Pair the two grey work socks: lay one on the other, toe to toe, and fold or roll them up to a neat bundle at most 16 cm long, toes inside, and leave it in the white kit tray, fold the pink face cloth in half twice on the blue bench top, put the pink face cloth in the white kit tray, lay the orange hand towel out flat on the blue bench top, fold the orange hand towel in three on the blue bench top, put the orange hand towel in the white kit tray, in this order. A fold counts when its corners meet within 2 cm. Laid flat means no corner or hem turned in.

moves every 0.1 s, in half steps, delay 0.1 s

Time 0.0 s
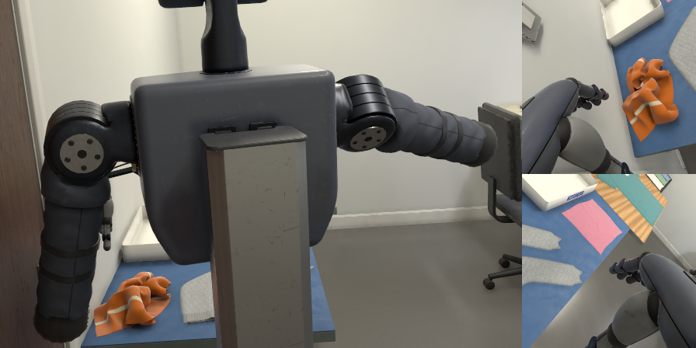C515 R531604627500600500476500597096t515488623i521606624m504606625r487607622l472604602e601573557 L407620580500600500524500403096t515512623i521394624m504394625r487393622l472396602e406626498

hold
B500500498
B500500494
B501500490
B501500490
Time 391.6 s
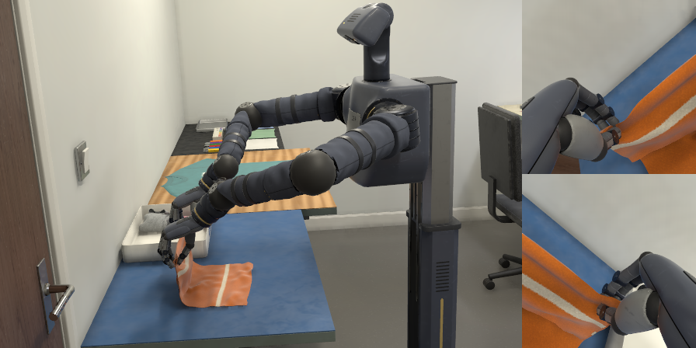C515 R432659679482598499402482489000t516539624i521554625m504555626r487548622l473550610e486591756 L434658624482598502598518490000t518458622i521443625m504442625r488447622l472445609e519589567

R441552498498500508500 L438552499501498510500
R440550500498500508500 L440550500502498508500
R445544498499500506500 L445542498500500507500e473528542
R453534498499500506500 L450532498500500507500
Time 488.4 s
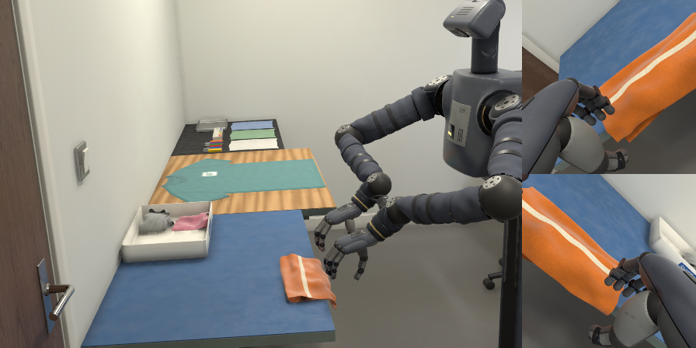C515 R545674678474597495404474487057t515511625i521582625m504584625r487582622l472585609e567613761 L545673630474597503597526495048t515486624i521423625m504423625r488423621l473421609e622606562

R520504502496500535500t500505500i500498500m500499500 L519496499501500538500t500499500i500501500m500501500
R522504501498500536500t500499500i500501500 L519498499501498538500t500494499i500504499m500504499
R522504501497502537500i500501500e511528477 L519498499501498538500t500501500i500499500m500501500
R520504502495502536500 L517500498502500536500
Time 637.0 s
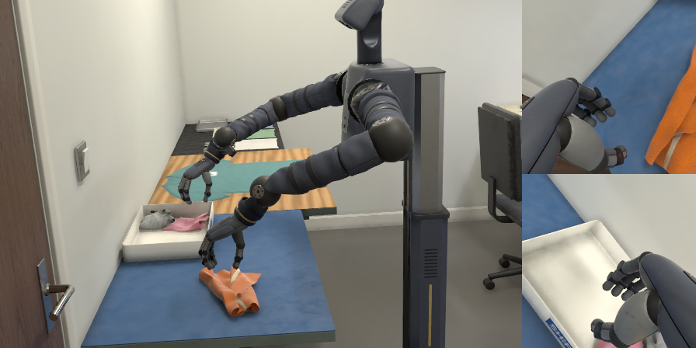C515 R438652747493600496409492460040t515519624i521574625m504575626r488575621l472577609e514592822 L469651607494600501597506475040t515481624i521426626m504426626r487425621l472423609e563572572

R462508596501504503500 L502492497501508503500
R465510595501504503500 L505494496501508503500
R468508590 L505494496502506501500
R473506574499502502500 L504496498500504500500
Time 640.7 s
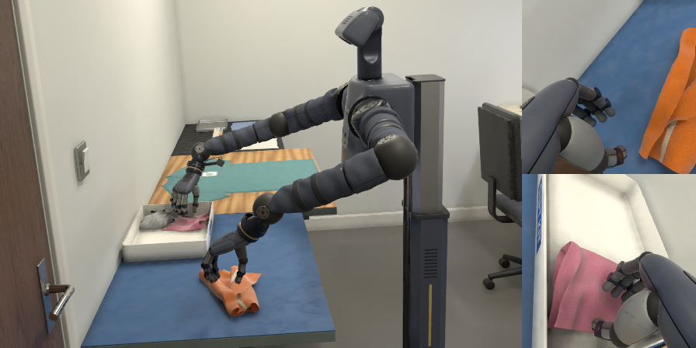C515 R427677786499600498448497415036t515521624i521573625m504572625r488573621l472575609e513609817 L470660606491600502594509468040t515481624i521426626m504426626r487425621l472423609e565582572

R502514501
hold
hold
hold
hold
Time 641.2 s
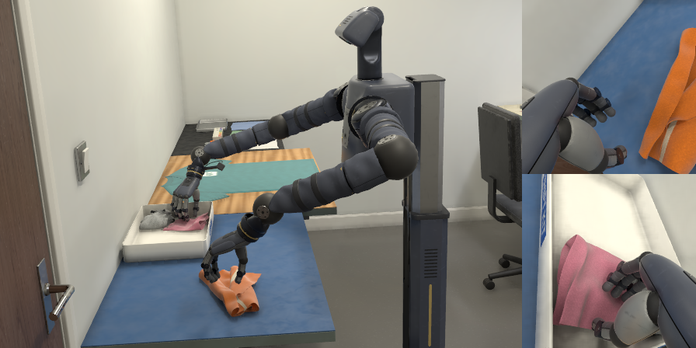C515 R427680786499600498448498414036t515521624i521573625m504572625r488573621l472575609e513610816 L470660606491600502594509468040t515481624i521426626m504426626r487425621l472423609e565582572

R497508498501498498500
R497514498e486496487
R497510498e492496493
Re498500499
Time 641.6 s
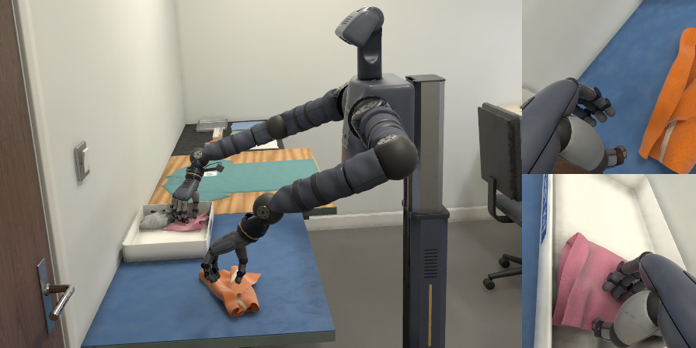C515 R427682785500600499449499414036t515521624i521573625m504572625r488573621l472575609e511610814 L470660606491600502594509468040t515481624i521426626m504426626r487425621l472423609e566582572

hold
Rm500501500
hold
R500504500
Rt500503500i500499500m500499500r500495500l500494500
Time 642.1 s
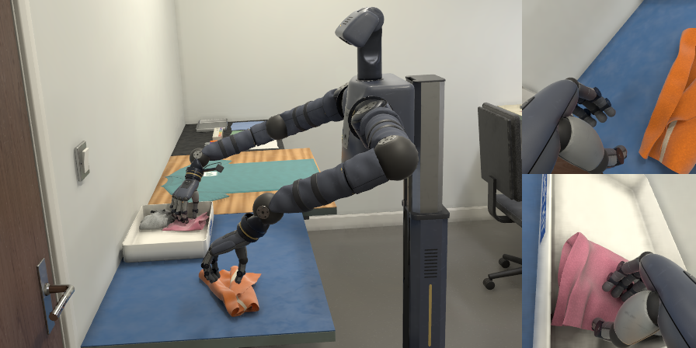C515 R427682785499600499449498414036t515521624i521573625m504572625r488573621l472575609e511610814 L470660606491600502594509468040t515481624i521426626m504426626r487425621l472423609e566583572

R502506501t500507499i500497500m500498500
Rt501512498i500494499m500497500
R500506500r500498500
Rt500504500i500497500m500498500r500498500l501498500
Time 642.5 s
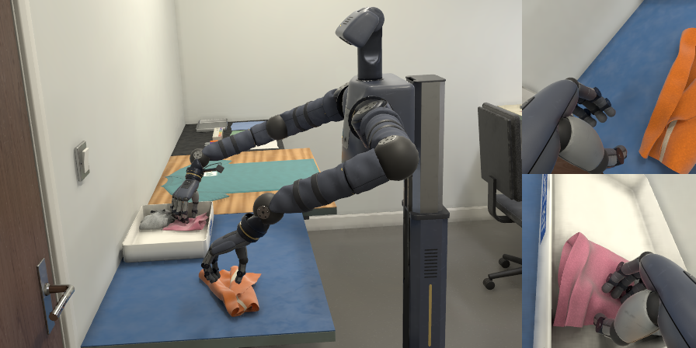C515 R427682785499600498449498414023t516531623i521568624m504570624r488568621l472569609e511610814 L470660606491600502594509468040t515481624i521426626m504426626r487425621l472423609e566583572

Rt500499500r500497500l501498500
Rt499497501r500497500l500497500
Rm500498501r500497500
R502506501t500504499i500497499m500497500l500498500
R502508501t501511498i500494499m500495500
Rt501513497i500493499m500495499
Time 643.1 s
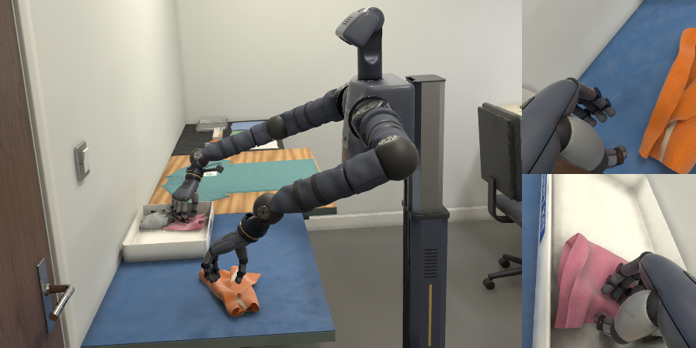C515 R426682785499600498449498414021t515531623i521566624m504567625r488563621l472566609e511610814 L470660606491600502594509468040t515481624i521426626m504426626r487425621l472423609e566583572

Ri500494499r500499500l500499500
R502508501t501508498i500494499m500496500r500497500l500497500
hold
R502510501i499494499m500497500r500497500l500497500
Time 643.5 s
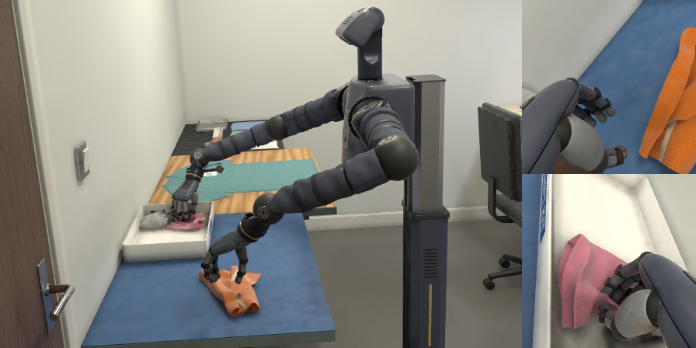C515 R426682785499600498449498414007t516540621i521561624m504562624r488562621l472564609e511610814 L470660606491600502594509468040t515481624i521426626m504426626r487425621l472423609e566583572

Rt500506498m500497500r500497500l500497500
Ri499494499m500497500
R502508504t501507498m500497500r500498500l500498500
Rr500498500
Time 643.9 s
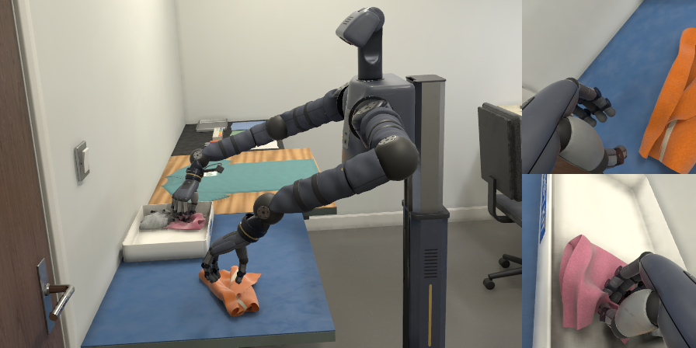C515 R426682785499600498449498414004t515541621i520560624m504560624r488559621l472560609e511610814 L470660606491600502594509468040t515481624i521426626m504426626r487425621l472423609e566583572

R501510503t501507498i500494498m500497499l500498500
Rt501507498m500497499r500498500
Ri500493498
Rm500497500l500499500
R502508501t501508497r500498500
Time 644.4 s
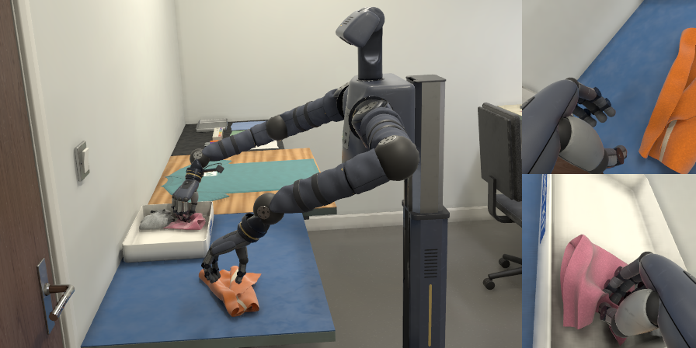C515 R426682785499600498449498414003t515542621i521559624m504559624r488557622l472558609e511610814 L470660606491600502594509468040t515481624i521426626m504426626r487425621l472423609e566583572

Ri500493498m500497499l500499500
Rm500497499
hold
R502510501
Rm500497499l500499500
Rt501509497
Rr500499500
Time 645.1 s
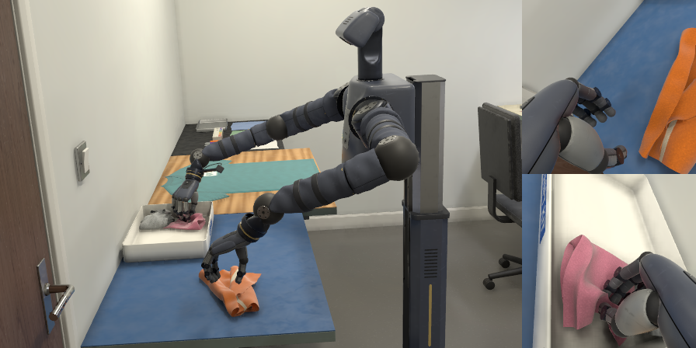C515 R427682785499600498449498414002t515542622i521558625m504558624r488556622l472556609e511610814 L470660606491600502594509468040t515481624i521426626m504426626r487425621l472423609e566583572

hold
Ri499493498
R498494499
R499484497m500496499
R499472495500498500500i500493498r500499500
R500462493l500499500
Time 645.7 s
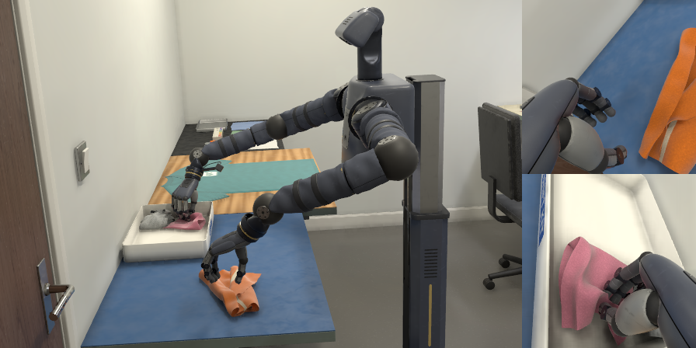C515 R426680785500600499449499414001t515542622i520558625m504557624r488555622l472556609e511609815 L470660606492600502594509468040t515481624i521426626m504426626r487425621l472423609e566583572

R498456487502498501500t502510496i500492497r500498500
R497458482501494498500
R496458479500492500500
R496458479500492500500
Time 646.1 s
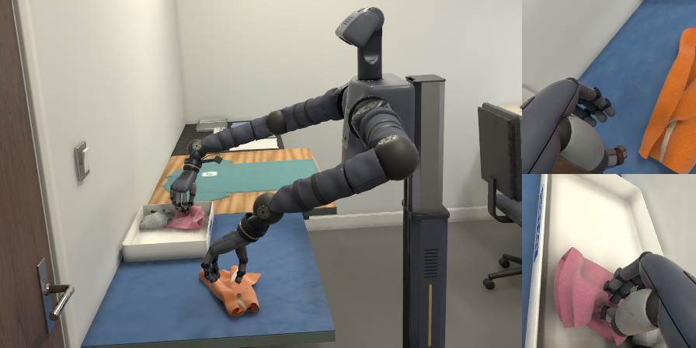C515 R426671782500600499452499412001t515541622i521558625m504557624r488554622l472555609e510605817 L470660606491600502594509468040t515481624i521426626m504426626r487425621l472423609e566583572

R497468485500492500500
R498486492
hold
hold
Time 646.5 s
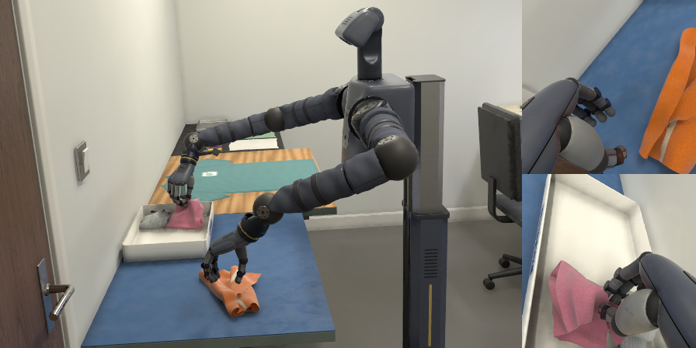C515 R425666779499600499456499410001t515542622i521558625m504557624r488553622l472555609e509603816 L470660606491600502594509468040t515481624i521426626m504426626r487425621l472423609e566583572

hold
R501478494498504499500 L501498510
R501454487498506499500e507472516 L501496519
R501440482500508500500 L500496528
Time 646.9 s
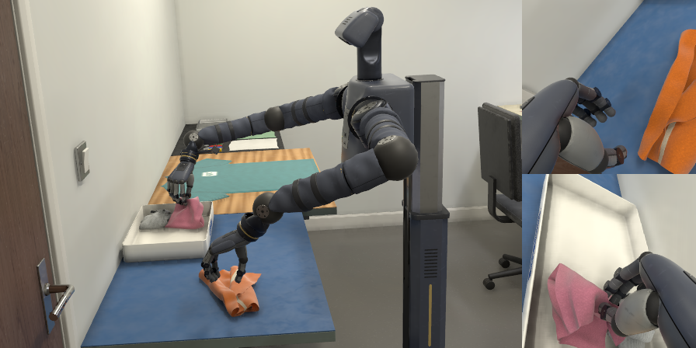C515 R425661777500600498454498411001t515542622i521558625m504557624r488553622l472555609e510600818 L470660608492600502594509468040t515481624i521426626m504426626r487425621l472423609e565583572

R504436481500512500500 L497496533503500499500
R506434482500518500500 L491496543502504501500
R509436489498526499500 L485498554501506503500
R513444494499532497500 L478498561502508504500
